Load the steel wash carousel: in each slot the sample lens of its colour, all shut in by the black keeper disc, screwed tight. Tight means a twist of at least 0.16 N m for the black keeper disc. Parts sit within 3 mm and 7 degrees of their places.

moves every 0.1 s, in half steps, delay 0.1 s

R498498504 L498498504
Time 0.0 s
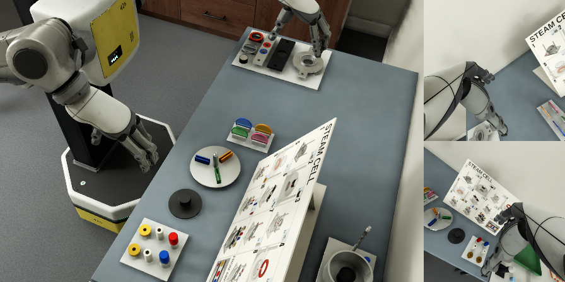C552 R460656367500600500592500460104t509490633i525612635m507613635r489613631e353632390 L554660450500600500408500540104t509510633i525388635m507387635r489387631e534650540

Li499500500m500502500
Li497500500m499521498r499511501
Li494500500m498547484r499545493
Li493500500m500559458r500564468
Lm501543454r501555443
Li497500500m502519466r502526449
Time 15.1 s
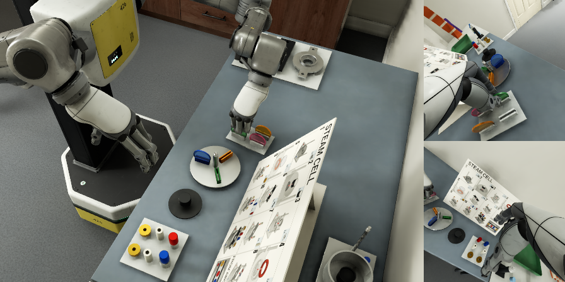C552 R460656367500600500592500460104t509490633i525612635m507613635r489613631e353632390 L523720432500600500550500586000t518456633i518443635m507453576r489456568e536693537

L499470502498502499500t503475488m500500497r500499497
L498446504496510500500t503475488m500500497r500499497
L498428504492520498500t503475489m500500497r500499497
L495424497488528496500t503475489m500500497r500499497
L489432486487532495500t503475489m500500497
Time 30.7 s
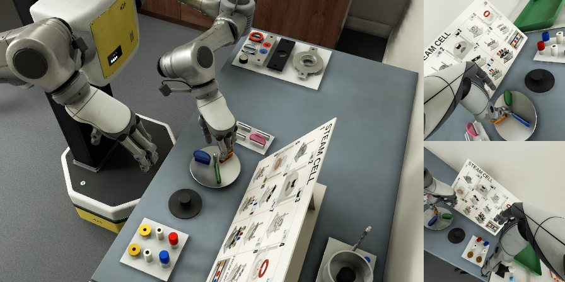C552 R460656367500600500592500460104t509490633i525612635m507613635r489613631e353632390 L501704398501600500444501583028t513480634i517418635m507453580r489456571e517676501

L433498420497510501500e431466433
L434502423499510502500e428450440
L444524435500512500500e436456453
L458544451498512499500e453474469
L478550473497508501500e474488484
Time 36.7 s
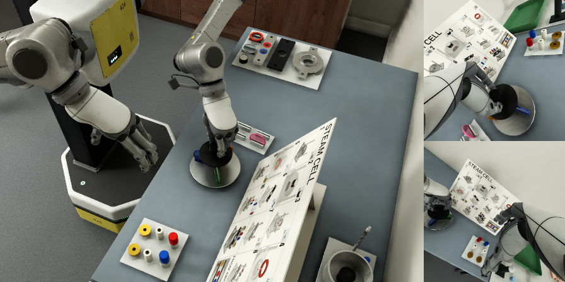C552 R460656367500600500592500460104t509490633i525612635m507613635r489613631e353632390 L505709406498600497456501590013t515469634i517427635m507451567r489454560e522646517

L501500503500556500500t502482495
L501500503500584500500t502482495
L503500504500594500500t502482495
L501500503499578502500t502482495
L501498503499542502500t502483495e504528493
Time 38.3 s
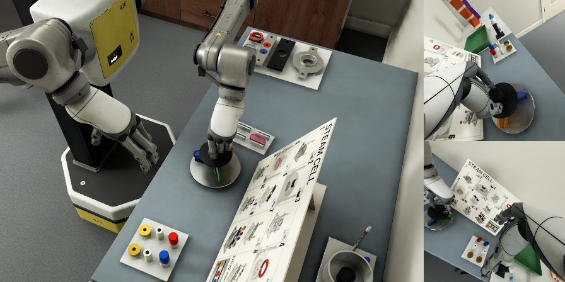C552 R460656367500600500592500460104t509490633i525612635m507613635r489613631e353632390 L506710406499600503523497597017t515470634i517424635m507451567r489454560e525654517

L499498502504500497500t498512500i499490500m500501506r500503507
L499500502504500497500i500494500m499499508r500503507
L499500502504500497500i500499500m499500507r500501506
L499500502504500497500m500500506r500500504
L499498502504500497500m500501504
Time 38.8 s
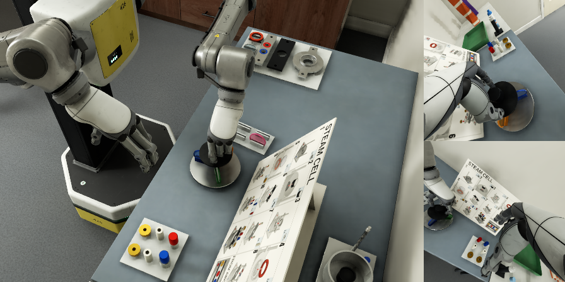C552 R460656367500600500592500460104t509490633i525612635m507613635r489613631e353632390 L507710406501600507523493597033t513483634i516414635m506452577r489457569e523653514

Lr500500502
Li500502500r500500501
hold
hold
L489502508
L469502520501498498500
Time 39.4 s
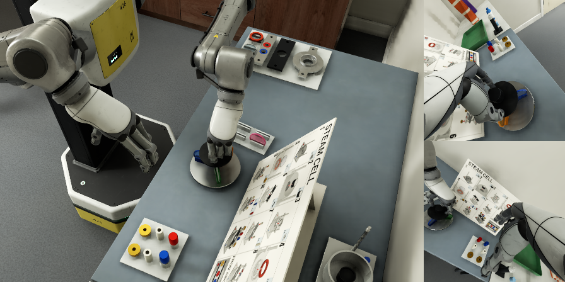C552 R460656367500600500592500460104t509490633i525612635m507613635r489613631e353632390 L506710406502600508523492597033t513483634i516415635m506453580r489457571e523653514

L459504535501496498500i500501500
L465504550500494500500
L482504561502494501500
L504506563502496501500
L523506555502496501500
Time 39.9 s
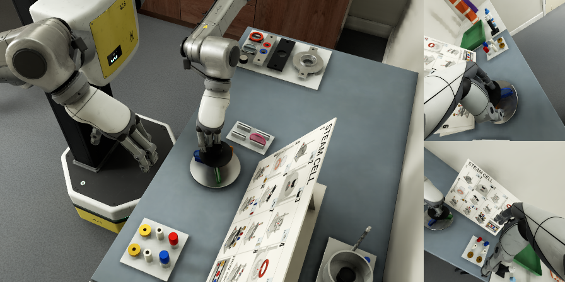C552 R460656367500600500592500460104t509490633i525612635m507613635r489613631e353632390 L500710418502600508519492598033t513483634i516415635m506453580r489457571e527649524

L538506544503494499500i501502500
L549506528503494499500i501503500
L554506508504494500500
L553506489504494500500
L546506472503494499500i500504500
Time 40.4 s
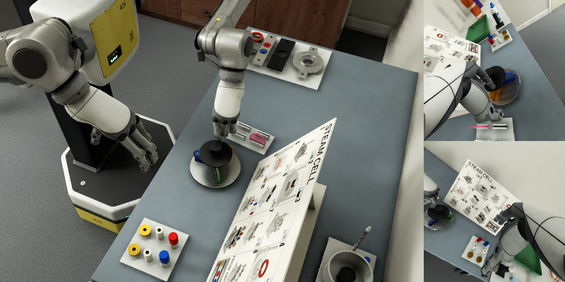C552 R460656367500600500592500460104t509490633i525612635m507613635r489613631e353632390 L511710423501600508514492599034t513483634i517414635m506453580r489457571e530650531

L533506458503494499500
L515506449503494499500
L494506447501494498500
L473506452501494498500i499497501
L454504463501494498500i499494501m500500501
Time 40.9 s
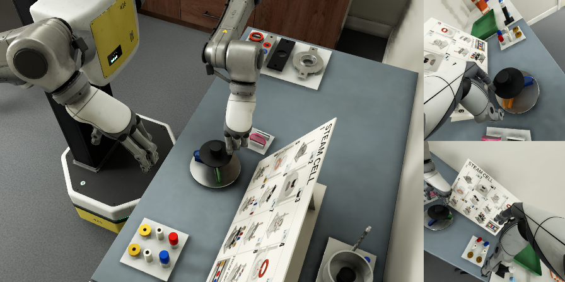C552 R460656367500600500592500460104t509490633i525612635m507613635r489613631e353632390 L515711411501600509509491599030t513483634i516421635m507453580r489457571e527653521

L441504478500494500500i500494501
L436506498500496500500i500495500
L441506519500496500500
L451506538503494499500
L464504551503494499500i501499501
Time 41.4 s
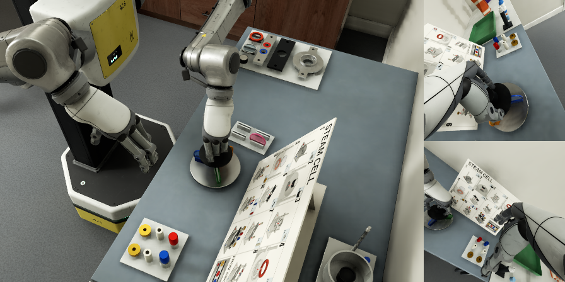C552 R460656367500600500592500460104t509490633i525612635m507613635r489613631e353632390 L501711408501600508504492600034t513483634i515414635m507453580r489457571e523651516

L481506558502496501500
L502506562502496501500
L522508557504494502500i501504500
L540508545504494500500i500505500
L551508529504494500500i500504500
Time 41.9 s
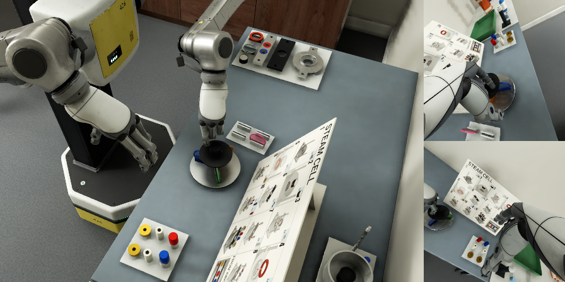C552 R460656367500600500592500460104t509490633i525612635m507613635r489613631e353632390 L501711422500600507500493600034t513483634i517413636m507453581r489457571e528648527

L556506509504494500500i500504500
L553508489504494502500i500504500
L546508472503494499500i500504500
L533508458503494499500i500503500
L513506448503494499500i499502500
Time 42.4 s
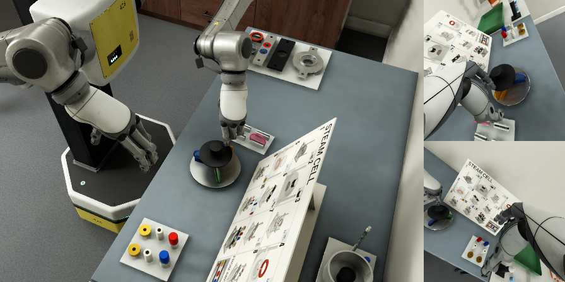C552 R460656367500600500592500460104t509490633i525612635m507613635r489613631e353632390 L514711418499600508495492600031t513483634i517419635m507453581r489457571e529651527

L494506447503494499500i499499500
L472506449501494498500i499496500
L454506463501494498500i500494500
L441506478501494498500i500495500
L437504499500494500500i500496501
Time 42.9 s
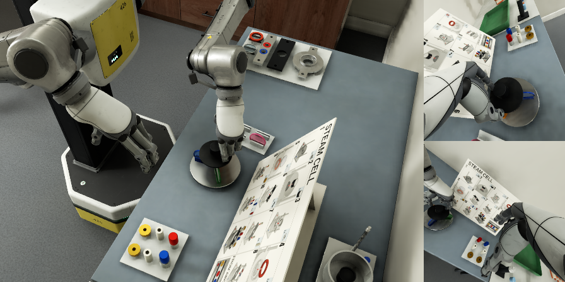C552 R460656367500600500592500460104t509490633i525612635m507613635r489613631e353632390 L509711407500600508490492599032t513483634i516417635m507453580r489457571e524652516

L439506518502494501500
L451506538502496501500i501498501
L464506551502496501500
L483508559502494501500i502501500
L503508560504494502500i501503500
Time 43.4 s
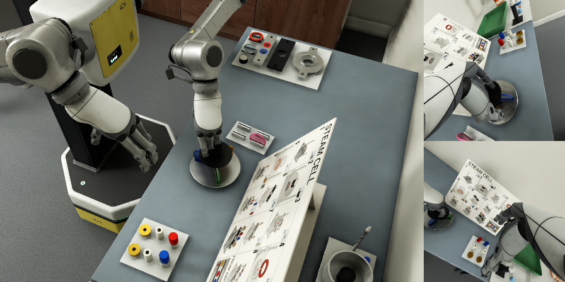C552 R460656367500600500592500460104t509490633i525612635m507613635r489613631e353632390 L497711414500600507485493599035t513483634i516411636m507453581r489457571e524649518

L522508557504494502500i501504500
L540508545i500504500
L551508529504494500500i500504500
L554508508504494500500i499504500
L551508488504494500500
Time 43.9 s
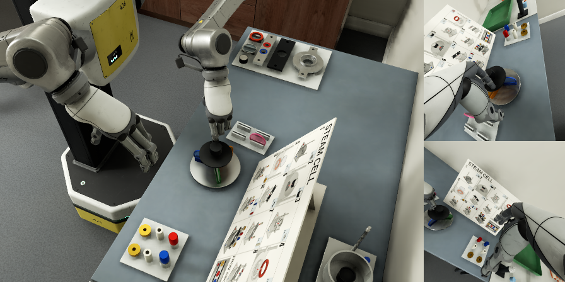C552 R460656367500600500592500460104t509490633i525612635m507613635r489613631e353632390 L505711424499600507480493598034t513483634i517414635m507453581r489457571e529649529

L544508471504494500500
L533508458503494499500i499502500
L516508447503494499500
L494506447502494501500i499497500
L472506449502494501500i499494501
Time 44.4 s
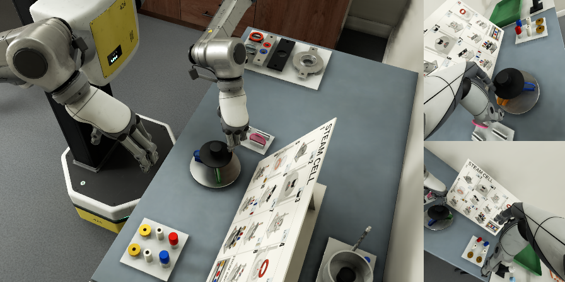C552 R460656367500600500592500460104t509490633i525612635m507613635r489613631e353632390 L513711412498600508475491596030t513483634i516421635m507453580r489457571e526652520

L452506462501494498500i500494501
L441506478501494498500i500495501
L437508499500494500500
L441508519502494501500i501498501
L449508537
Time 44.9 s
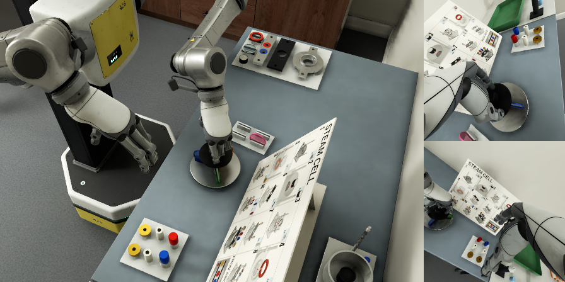C552 R460656367500600500592500460104t509490633i525612635m507613635r489613631e353632390 L499711407498600507469492595034t513483634i515413636m507453580r489457571e521650513

L465508550504496502500
L483508559504494502500i501503500
L502508562504494502500
L523508555504494502500i500505499
L540508544504494502500
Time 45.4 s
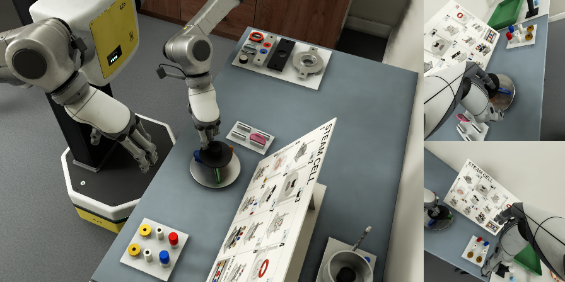C552 R460656367500600500592500460104t509490633i525612635m507613635r489613631e353632390 L497711420498600507465493594034t513483634i517414636m507453581r489457571e526649523

L551508527504494500500i500503500
L554508508504494500500
L551508488504494502500i500503500
L544508471504494502500
L533508458503494499500
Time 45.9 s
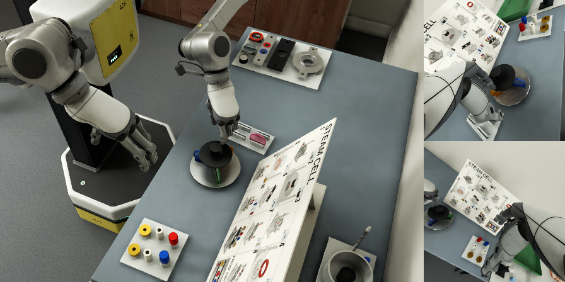C552 R460656367500600500592500460104t509490633i525612635m507613635r489613631e353632390 L509712420496600507461492592031t513483634i517420635m507453581r489457571e528651525

L513508448503494499500i499497500
L492506446502494501500i499494501
L469506450500494500500i499493501
L464506465i500494501
L476508485i500496501
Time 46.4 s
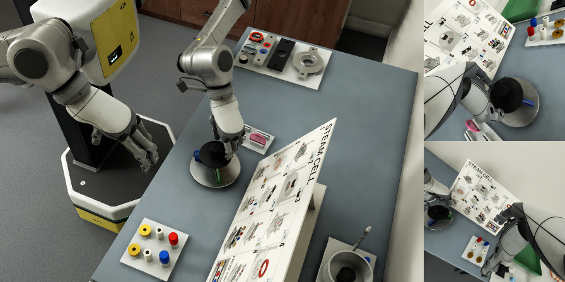C552 R460656367500600500592500460104t509490633i525612635m507613635r489613631e353632390 L507712407497600507456492590033t513483634i516416635m507453581r489457571e522652514

L492508498
Li500496501
Li501496501
L499498502500500500500t500497500i500502500
L496498503498500499500t501496500i501505500
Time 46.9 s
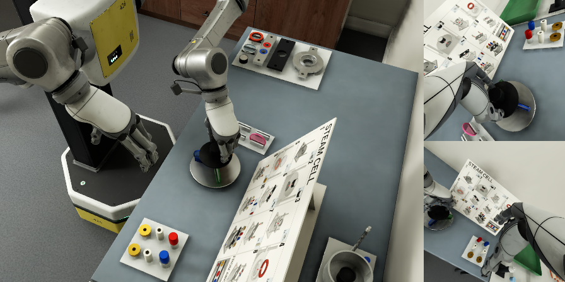C552 R460656367500600500592500460104t509490633i525612635m507613635r489613631e353632390 L507711407497600507456493590032t513483634i516416636m507453581r489457571e522652513

L495496502496498498500i500506500
L494494503493498496500t501497500i500506500
L494494503493500496500t501497501i500505500
L496496503494500499500i500506500
L497498501496500500500t501497500i500506500
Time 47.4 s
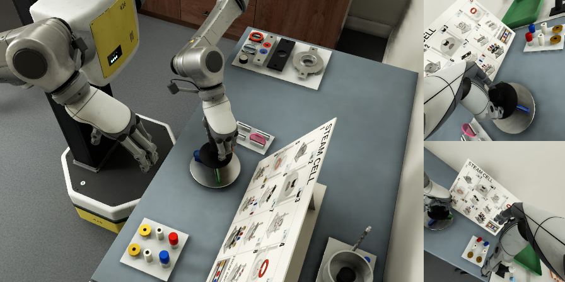C552 R460656367500600500592500460104t509490633i525612635m507613635r489613631e353632390 L506711406499600502456498590023t514478634i517424636m507453580r489457571e523652514

Lt501495500i500506500
Lt501494500i500502500
L498498504
Lt501495500
Lt500496499i500507498
L498498504500502500500t501485496i502519495m500500497r500499498
